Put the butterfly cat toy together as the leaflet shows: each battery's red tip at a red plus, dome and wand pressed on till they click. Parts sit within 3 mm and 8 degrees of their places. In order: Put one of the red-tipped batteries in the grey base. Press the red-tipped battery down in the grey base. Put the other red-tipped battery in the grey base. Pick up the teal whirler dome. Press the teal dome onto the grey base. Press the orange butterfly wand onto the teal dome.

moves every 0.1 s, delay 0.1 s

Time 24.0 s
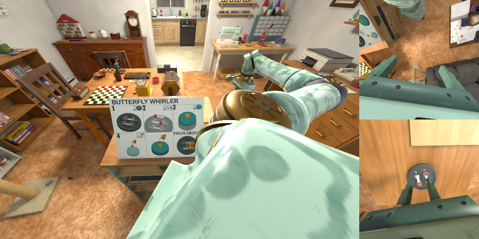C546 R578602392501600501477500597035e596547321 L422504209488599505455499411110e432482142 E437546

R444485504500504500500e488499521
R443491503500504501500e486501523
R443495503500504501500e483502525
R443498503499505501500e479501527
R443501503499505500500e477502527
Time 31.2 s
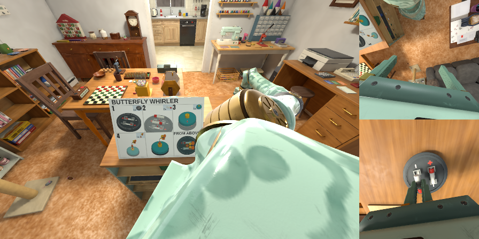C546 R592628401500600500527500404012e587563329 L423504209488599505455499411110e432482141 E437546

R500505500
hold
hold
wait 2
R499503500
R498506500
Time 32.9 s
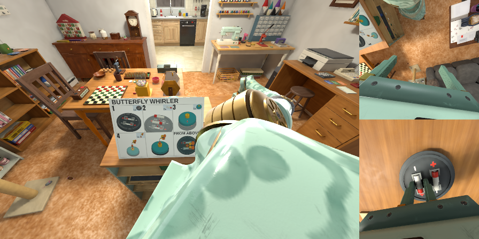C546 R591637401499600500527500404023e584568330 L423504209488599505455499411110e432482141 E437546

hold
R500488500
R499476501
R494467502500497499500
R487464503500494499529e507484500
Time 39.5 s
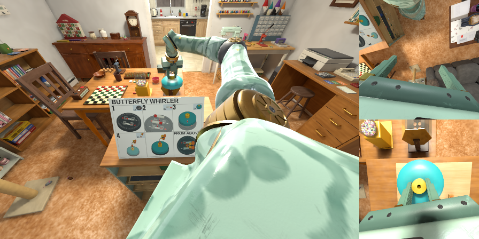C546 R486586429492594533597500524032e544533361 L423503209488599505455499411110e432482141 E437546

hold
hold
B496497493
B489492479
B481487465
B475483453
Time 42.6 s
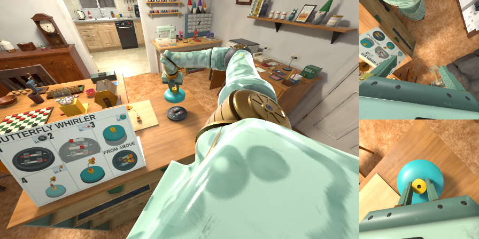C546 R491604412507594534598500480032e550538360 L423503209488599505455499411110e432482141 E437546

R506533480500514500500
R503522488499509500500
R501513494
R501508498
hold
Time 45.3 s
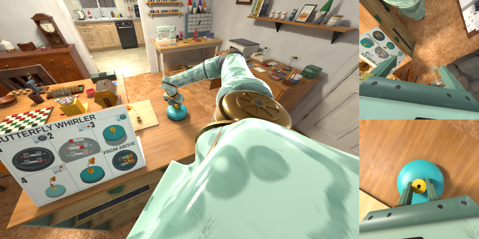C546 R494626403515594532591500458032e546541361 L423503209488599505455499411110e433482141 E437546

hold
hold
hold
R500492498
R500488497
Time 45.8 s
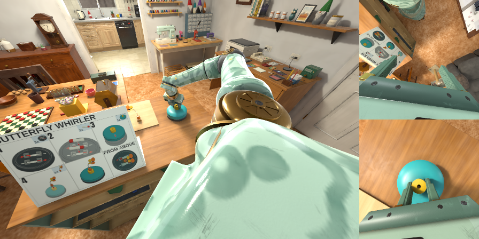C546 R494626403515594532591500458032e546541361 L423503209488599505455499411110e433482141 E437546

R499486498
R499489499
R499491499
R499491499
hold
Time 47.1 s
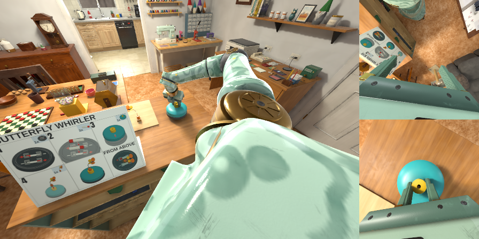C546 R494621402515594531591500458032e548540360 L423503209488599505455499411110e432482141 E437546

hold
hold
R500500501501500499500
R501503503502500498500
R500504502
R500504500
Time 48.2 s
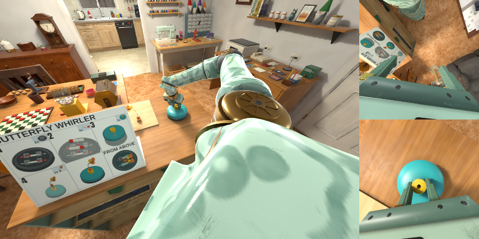C546 R494626403516593532591499458032e545541361 L423503209488599505455499411110e432482141 E437546

R499514500
R500516500499500498500
R500515500
R500509500
R499502500
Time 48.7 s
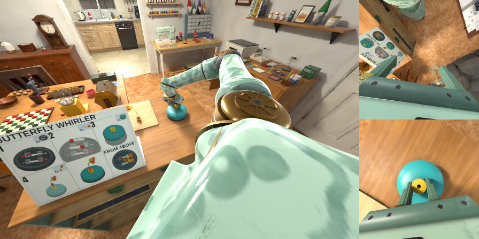C546 R493626405516593534591500458032e543542363 L422504209488599506455500411110e432482143 E437546

R499497500
R499495499
R499495499
hold
R500495499
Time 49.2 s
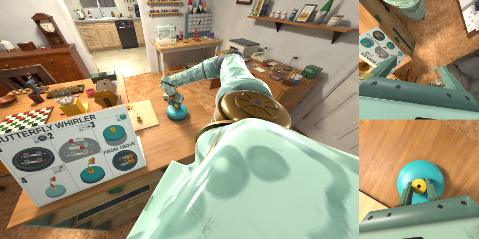C546 R494626403517593532590498457032e545541361 L423503209488599505455499411110e433482141 E437546

hold
hold
hold
hold
R500500498
R500505499500500500520
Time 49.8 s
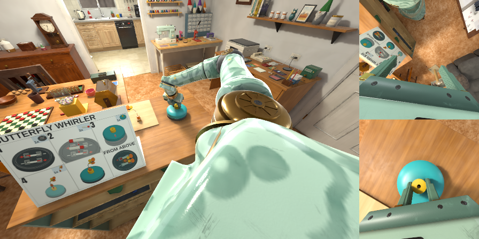C546 R494625403517593532590499457032e545541361 L423503209488599505455499411110e433482141 E437546

R500504499
hold
hold
hold
hold
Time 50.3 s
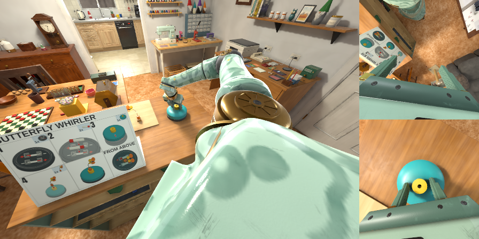C546 R493627403516593532591499458052e544542362 L423503209488599505455499411110e432482142 E437546

hold
hold
hold
hold
hold
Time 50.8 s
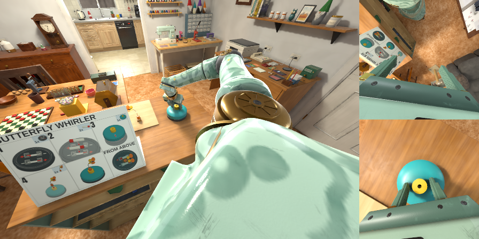C546 R493627403516593532591499458052e544542362 L423503209488599505455499411110e432482142 E437546

hold
hold
hold
hold
R501491500
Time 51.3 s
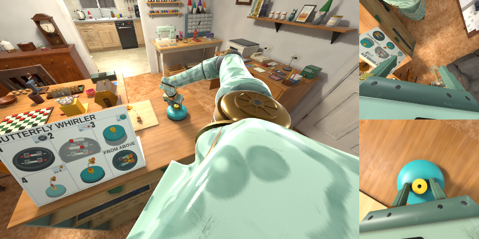C546 R493627403516593532591499458052e544542362 L423503209488599505455499411110e432482142 E437546

R501481500
R498474499499501501500
R495474498498503501482
R482479493492508504500
R467485489485513509500e477491506
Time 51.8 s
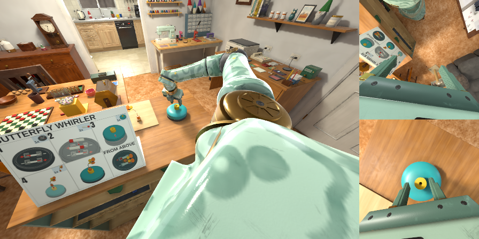C546 R493617403516594531590499456035e547540361 L423503209488599505455499411110e432482142 E437546

R456492486482517512500
R452497485482519514500
R452503484482519516500
R451504485483519518500
R450505486484519519500
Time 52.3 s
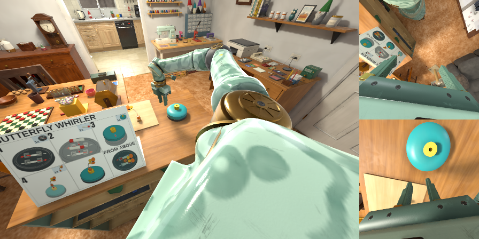C546 R471613395499600498573499432034e533538363 L423503209488599505455499411110e433482141 E437546

R450507487486519520500
R451512488488519521500
R454515490489518521500
R468516493493514515500
R483514496497508509500
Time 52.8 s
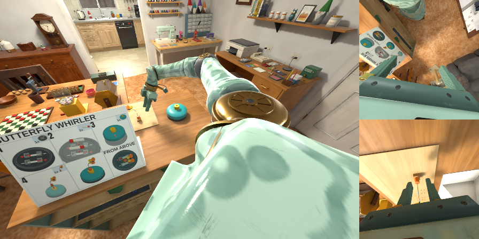C546 R444618388460589479546499411034e524546363 L423503209488599505455499411110e432482141 E437546

R494511498499503505500
R499508500
hold
hold
hold
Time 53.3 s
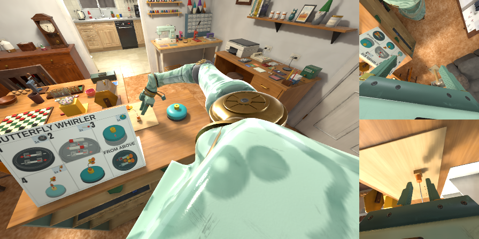C546 R439623387451585479540500408034e523550362 L423503209488599505455499411110e432482141 E437546

R501500499
hold
hold
hold
R493507498
R487514496
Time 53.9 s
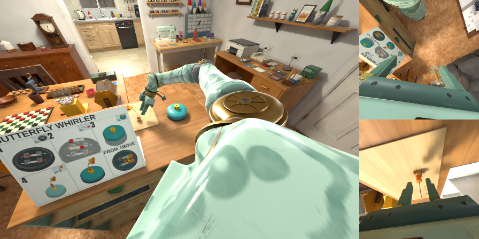C546 R439623387451585479540500408034e523550362 L423503209488599505455499411110e432482141 E437546

R484518495
R485517495
R490511495
R495506497
hold
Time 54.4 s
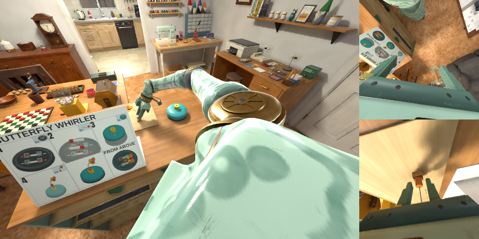C546 R432631385451585479540500408034e515555361 L423503209488599505455499411110e433482141 E437546

hold
hold
R500499500500501500466
hold
R500500500
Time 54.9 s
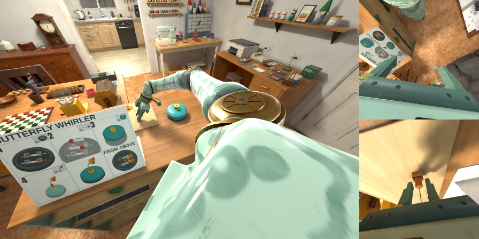C546 R432632384451585479539500408017e515556360 L423503209488599505455499411110e432482141 E437546

hold
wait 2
R500489499
R501478499500499500500
R504471498500495500500
R509470496500489500500
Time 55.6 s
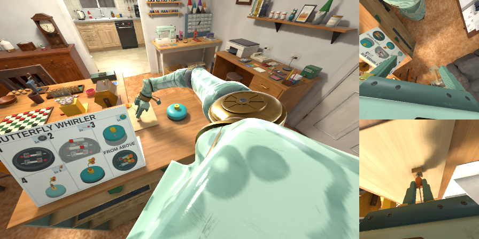C546 R432628384451585479539500408016e516553361 L423503209488599505455499411110e433482141 E437546

R517474493499480500500
R524479490499472499500
R528485489499468499500
R529488490499466500500
R528490491499466500500
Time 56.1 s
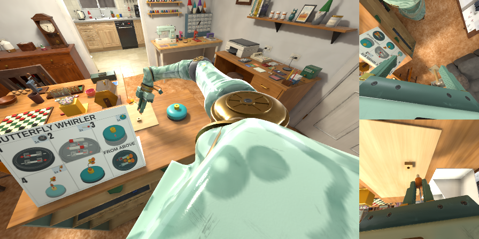C546 R442615381463585463572500430016e520548363 L423503209488599505455499411110e432482141 E437546

R528491492499466500500
R528492494499466499500
R527493496499466499500
R526494497500467499500
R526495499500467500500
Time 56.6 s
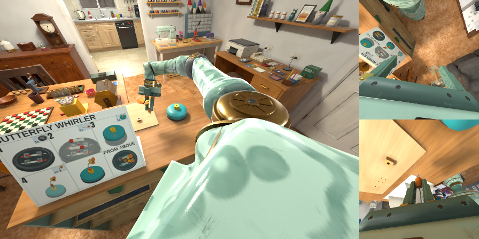C546 R456611378492585448599500485016e515545362 L423503209488599505455499411110e432482141 E437546

R526495501499466500500
R526495502499466499500
R524495504500466499500e492487499
R523495506500466499500
R522495508499466499500
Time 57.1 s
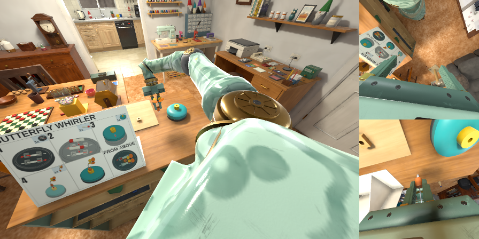C546 R470609378523585453590500544016e512540362 L423503209488599505455499411110e433482141 E437546

R522496509499466500500
R521497510499466500500e507494501
R519497512500467500500e510497502
R518497514500467499500e510498502
R517497515500467499500
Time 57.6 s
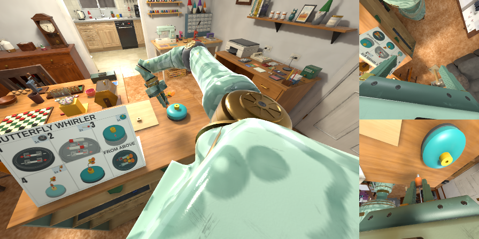C546 R481607384546585475547500588016e514536362 L423503209488599505455499411110e432482141 E437546

R515498516500467500500
R514499517499467500500e517499502
R514500518499468500500e519500502
R513502519500468500500
R511505519500468500500
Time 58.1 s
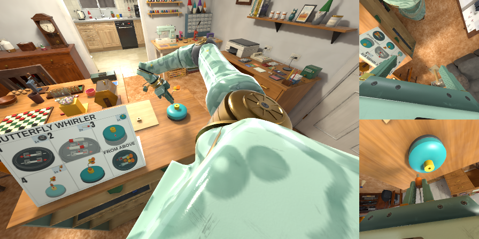C546 R489606393552585506487501599016e523534363 L423503209488599505455499411110e433482142 E437546

R510508518500469500500
R508510515500474500500
R505511511500482500500
R502510506500491500500
R501507501
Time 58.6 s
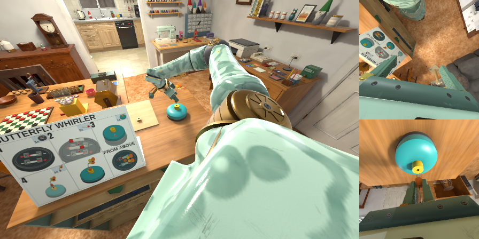C546 R493611402543585531441500581016e532535363 L423503209488599505455499411110e432482141 E437546

hold
hold
hold
R500500500
hold
hold
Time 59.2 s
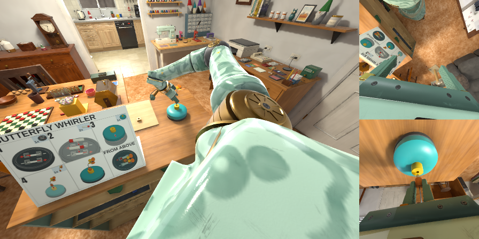C546 R494613402542585532439500580016e533535363 L423503209488599505455499411110e433482141 E437546

hold
R501501500499500502500
R502503500499500503500
R502504500499500503500
R501503500e506506499
R501504500e502506500
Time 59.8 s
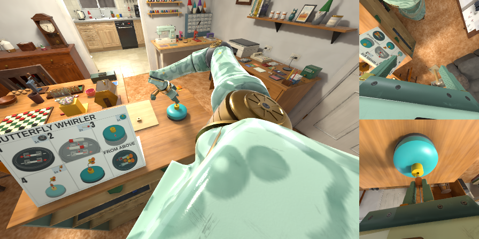C546 R494614402540586531439499579016e534536363 L423503209488599505455499411110e433482141 E437546

R501506500
R500506500
R500505500
hold
hold
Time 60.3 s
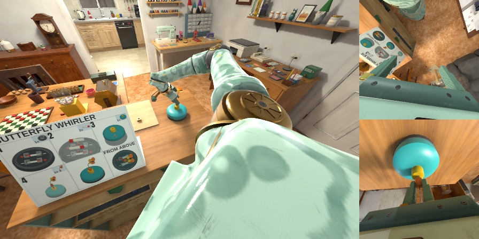C546 R494617403539587531439499580016e534538363 L423503209488599505455499411110e433482141 E437546

hold
R500504500
R501508500
R501509500
R501509500
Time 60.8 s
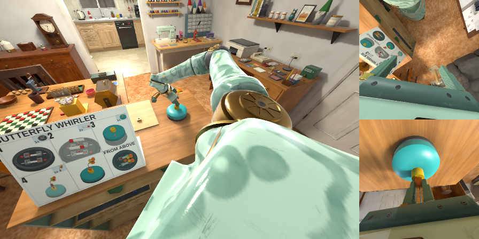C546 R494618403540586531440499580016e534539363 L423503209488599505455499411110e433482142 E437546

R501510500
hold
R501506500
R501503500
R501499500
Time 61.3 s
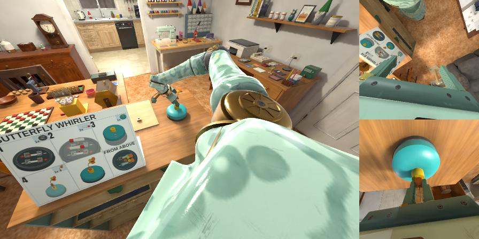C546 R494619403540586532440499580016e533539364 L423503209488599505455500411110e432482142 E437546

R501496500
R500495500
hold
hold
hold
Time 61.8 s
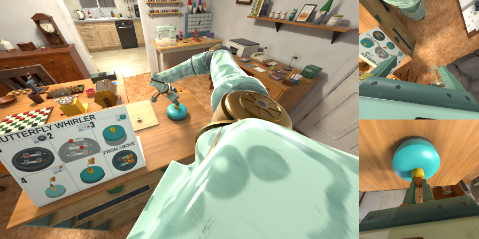C546 R494618402539587530439499580016e534539363 L423503209488599505455499411110e433482141 E437546

hold
R500499499
R500500499501500500518
hold
R500499499
hold
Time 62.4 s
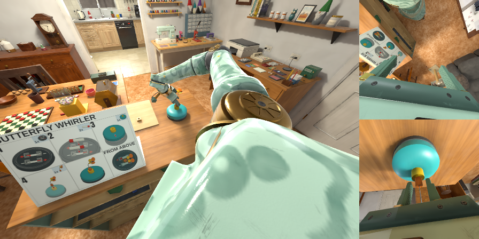C546 R494618403539587531439498580034e534539363 L423503209488599505455499411110e433482142 E437546

R499499499
R495492496
R490485492
R486479489
R484474488
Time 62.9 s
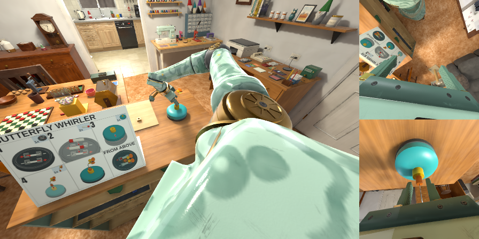C546 R491614400539587531439499580034e534538363 L423503209488599505455499411110e433482141 E437546

R485467489
R487462490
R488460492
R490462493
R493469495
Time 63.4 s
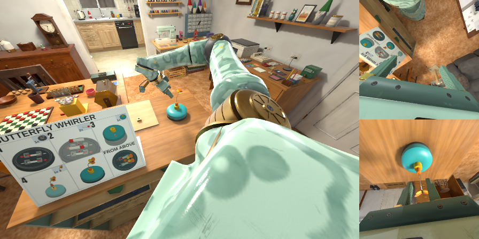C546 R484595395539587531439498579034e532531363 L423503209488599505455499411110e433482142 E437546

R495479496
R497490498
hold
R501500500
hold
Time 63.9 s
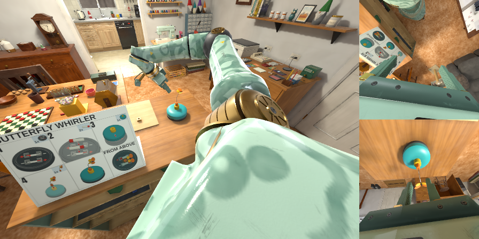C546 R482588394539587531439499579034e531527363 L423503209488599505455499411110e433482142 E437546

hold
hold
hold
hold
hold
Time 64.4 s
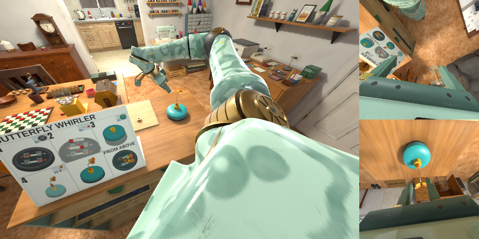C546 R482588394539586531439499579034e531527363 L423503209488599505455499411110e433482141 E437546

hold
hold
hold
hold
hold
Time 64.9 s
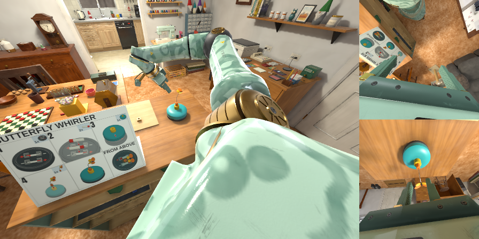C546 R482588394539586531439499580034e531527363 L423503209488599505455499411110e433482141 E437546

done
